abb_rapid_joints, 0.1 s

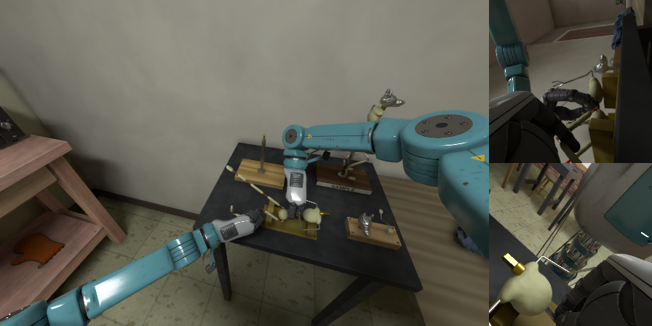R joints 100 23 -120 65 -44 91 51, 459 -191 912, -5 -4 -100, -94 34 3, 0, tips 15 45 124, 21 54 126, 4 53 125. L joints 39 26 -69 94 10 11 -14, 472 -79 906, 71 -59 -38, 28 74 -61, 10, tips 9 -27 124, 17 -61 124, 7 -44 67. Torso joints 313. Base. Head -6 40. Camera 150 -8 1379, 76 -8 -64, -10 -99 0
T_ROB_R: MoveAbsJ [100.0,23.3,-120.5,64.7,-43.7,90.8,51.0], vmax, fine, tool0;
T_ROB_R: g_MoveTo 0.0;
T_ROB_R: Set_thumb [14.7,45.3,123.7];
T_ROB_R: Set_index [21.4,53.7,125.6];
T_ROB_R: Set_middle [4.1,52.6,124.8];
T_ROB_L: MoveAbsJ [39.1,25.9,-69.2,93.7,9.5,11.4,-14.3], vmax, fine, tool0;
T_ROB_L: g_MoveTo 9.8;
T_ROB_L: Set_thumb [8.9,-27.4,123.9];
T_ROB_L: Set_index [16.8,-60.7,124.1];
T_ROB_L: Set_middle [6.5,-43.8,67.0];
Set_torso [313.0];
Set_base [0.0,0.0,0.0];
Set_head [-6.0,39.9];

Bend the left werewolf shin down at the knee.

T_ROB_R: MoveAbsJ [99.3,23.2,-120.7,64.4,-43.9,90.5,50.6], vmax, fine, tool0;
T_ROB_R: Set_thumb [16.0,50.2,122.2];
T_ROB_R: Set_index [20.7,48.1,123.6];
T_ROB_R: Set_middle [4.3,50.9,124.8];
T_ROB_L: MoveAbsJ [38.1,25.1,-68.3,92.6,9.9,13.4,-14.2], vmax, fine, tool0;
T_ROB_L: g_MoveTo 8.5;
T_ROB_L: Set_thumb [14.9,-29.9,123.9];
T_ROB_L: Set_index [15.3,-63.2,124.8];
T_ROB_L: Set_middle [6.5,-43.8,69.5];
Set_head [-5.9,39.9];
